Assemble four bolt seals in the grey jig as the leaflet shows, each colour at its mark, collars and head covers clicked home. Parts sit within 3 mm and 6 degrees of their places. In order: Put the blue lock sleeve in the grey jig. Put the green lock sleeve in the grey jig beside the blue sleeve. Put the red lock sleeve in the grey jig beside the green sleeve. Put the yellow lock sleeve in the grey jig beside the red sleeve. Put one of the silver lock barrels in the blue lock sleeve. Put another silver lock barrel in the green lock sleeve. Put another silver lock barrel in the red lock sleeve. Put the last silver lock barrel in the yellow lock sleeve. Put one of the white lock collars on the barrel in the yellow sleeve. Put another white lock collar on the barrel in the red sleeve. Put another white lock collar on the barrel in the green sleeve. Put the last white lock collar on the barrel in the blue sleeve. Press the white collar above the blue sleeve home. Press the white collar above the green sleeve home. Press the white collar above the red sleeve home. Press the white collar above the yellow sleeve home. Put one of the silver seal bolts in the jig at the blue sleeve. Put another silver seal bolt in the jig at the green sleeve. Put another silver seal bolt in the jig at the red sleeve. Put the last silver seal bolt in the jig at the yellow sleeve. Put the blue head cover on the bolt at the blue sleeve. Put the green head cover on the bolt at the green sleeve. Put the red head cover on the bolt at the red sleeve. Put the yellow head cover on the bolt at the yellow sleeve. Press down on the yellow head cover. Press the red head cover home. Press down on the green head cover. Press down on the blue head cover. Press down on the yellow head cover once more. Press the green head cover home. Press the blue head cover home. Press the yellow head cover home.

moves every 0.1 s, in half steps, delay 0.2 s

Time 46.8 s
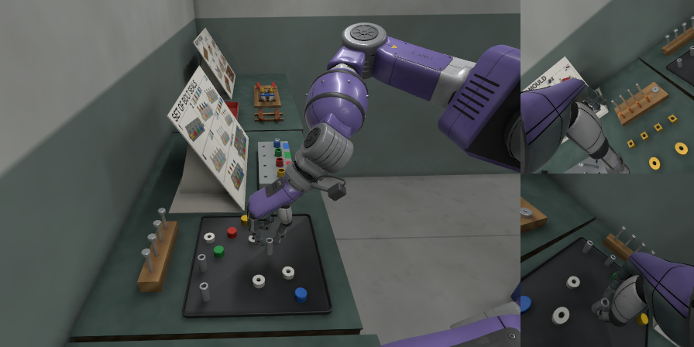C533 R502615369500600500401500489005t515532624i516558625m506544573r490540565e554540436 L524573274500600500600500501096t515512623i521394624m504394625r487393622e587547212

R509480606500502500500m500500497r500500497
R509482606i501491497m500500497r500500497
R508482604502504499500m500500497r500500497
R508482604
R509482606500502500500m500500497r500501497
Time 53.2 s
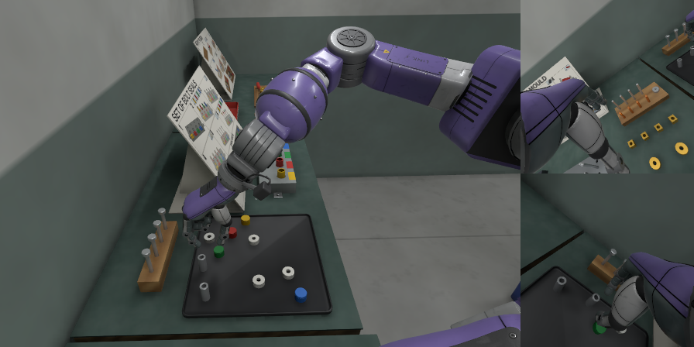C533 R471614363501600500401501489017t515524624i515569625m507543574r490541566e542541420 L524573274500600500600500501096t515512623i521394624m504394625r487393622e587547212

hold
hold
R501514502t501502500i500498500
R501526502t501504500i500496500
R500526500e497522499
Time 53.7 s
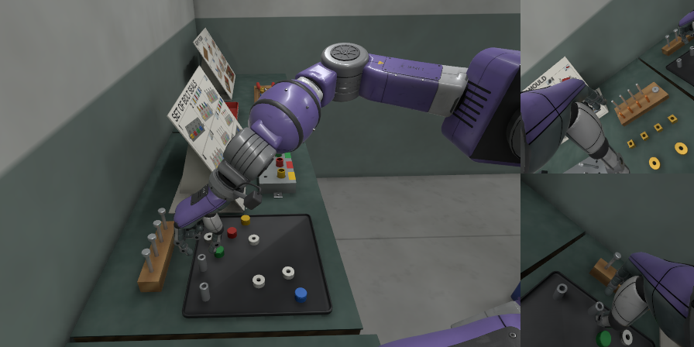C533 R468615361500600500401500488017t515524624i515569625m507543574r490541566e541547419 L524573274500600500600500501096t515512623i521394624m504394625r487393622e587546212

R500516500t500503500i500496500e498520501
R501510502t500503500i500496500
Ri500496500
Rt499503500i500496500
R500496500i500496500
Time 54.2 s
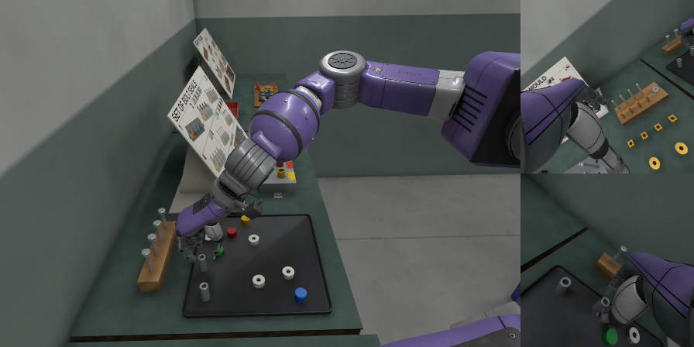C533 R468620361500600500401500488009t515529624i515563625m507543574r490541566e540551419 L524573274500600500600500501096t515512623i521394624m504394625r487393622e587547212

R506476506t500503500i501495500
R516454516t500499500i500499500
R541452538t501503499i501496498
R563464560500502500500t501508498i501492497m500500497r500500497
R577478571500504500500t501512497i501490497
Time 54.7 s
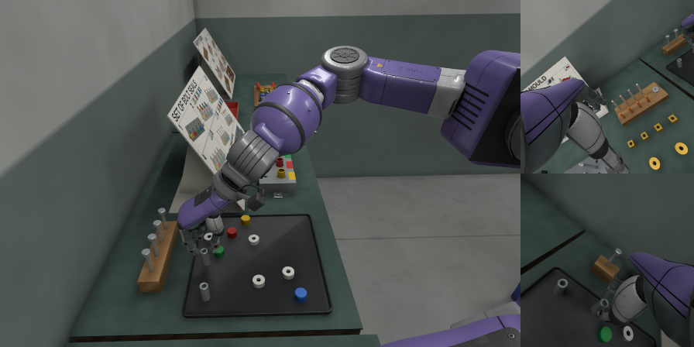C533 R470615363500600500401500489006t515531624i516559626m507543574r490541566e542548422 L524573274500600500600500501096t515512623i521394624m504394625r487393622e587547212

R580486576m500500497r500500497e575498584
R574490579500502500500i502490497m500500497r500500497e581508578
R571490586m500500497e589508573
R561490592501502497500m500500497r500500497e590512563
R548488597502504499500m500500497
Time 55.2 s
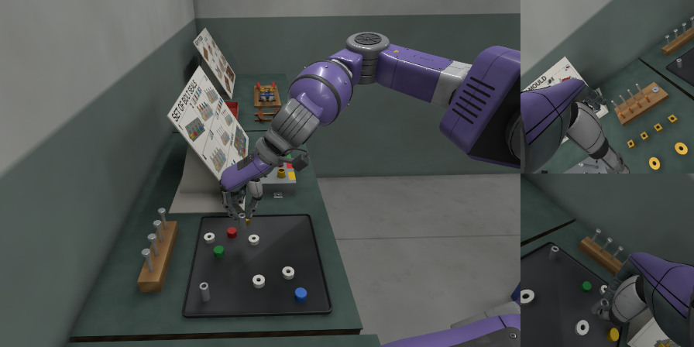C533 R489609382498600499400498491004t515532624i516558625m507543570r490541562e561545443 L524573274500600500600500501096t515512623i521394624m504394625r487393622e587546212

R538490603m500500497r500501497
R529488608500502500500
R524488609499502498500m500500497r500501498
R523490607499504498500
R521492606500504500500t502511497m500501498r499501499
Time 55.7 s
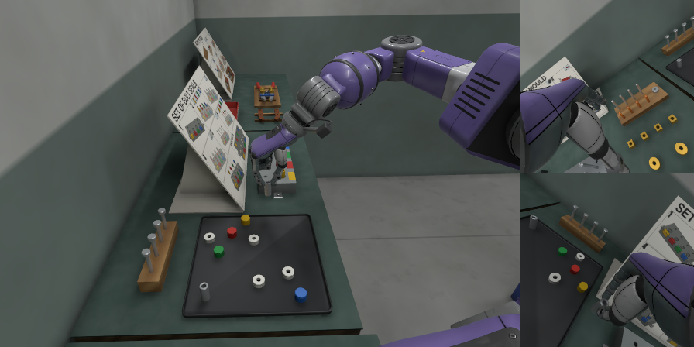C533 R502606409498600500400498493004t515532624i516558625m507544565r490541558e587549457 L524573274500600500600500501096t515512623i521394624m504394625r487393622e587546212

R522492608
R522498605502502499500
R520504602
R515512581500502500500
R511518554501502502500
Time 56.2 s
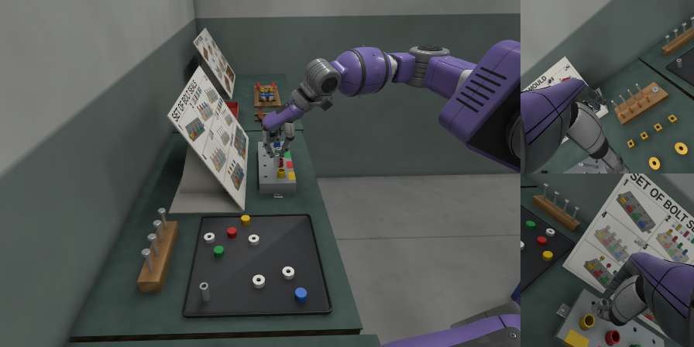C533 R508604438498600499400498496004t515533624i516558625m507544563r489543556e605555461 L524573274500600500600500501096t515512623i521394624m504394625r487393622e587546212

R506514526
R502504508
hold
hold
R499502498503500501500
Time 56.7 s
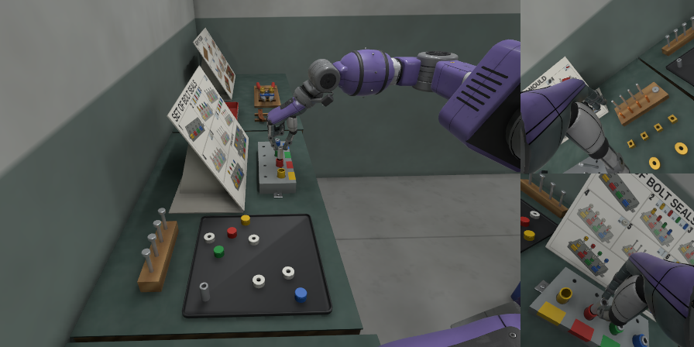C533 R511607451497600500400497497004t515533624i516558625m507545563r489543556e610558461 L524573274500600500600500501096t515512623i521394624m504394625r487393622e587546212

R496504498506500503500
R497508499
R500514500
R502520499
R502524499
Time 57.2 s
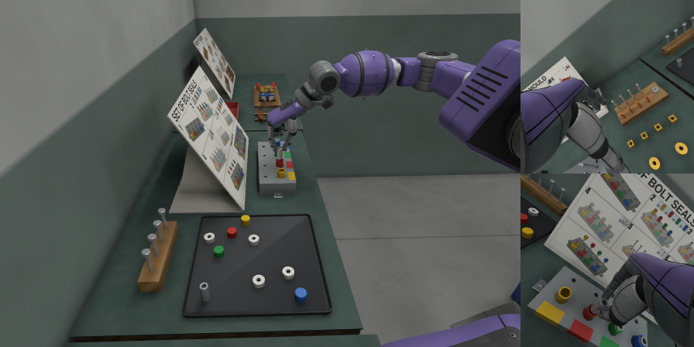C533 R511607451496600503400496497004t515533624i516558625m507545563r489543556e610558461 L524573274500600500600500501096t515512623i521394624m504394625r487393622e587546212

R500526500
R500526500
R500516500
hold
hold
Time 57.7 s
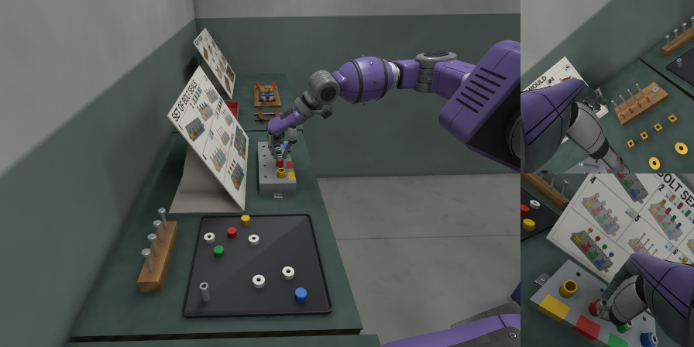C533 R511614451496600503400496497004t515533624i516558625m507545563r489543556e610558461 L524573274500600500600500501096t515512623i521394624m504394625r487393622e587546212

Rt502512496i501489496
Rt502513496i501488495
Ri502487495
Rt502513496e501514497
hold
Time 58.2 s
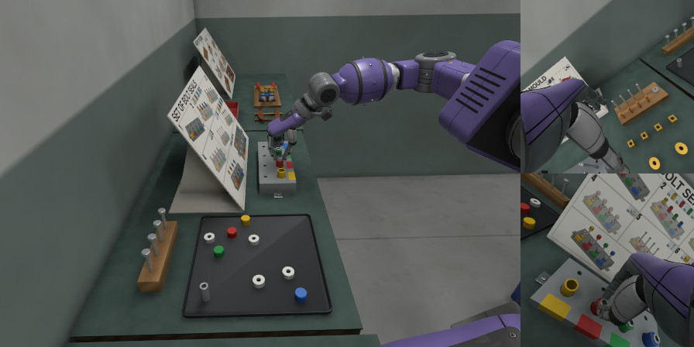C533 R511615451496600503400496497004t516533624i516558625m507545563r489543556e610558461 L524573274500600500600500501096t515512623i521394624m504394625r487393622e587546212

Re501518497
Re501522497
Re501524497
Re502528496
Re500528496
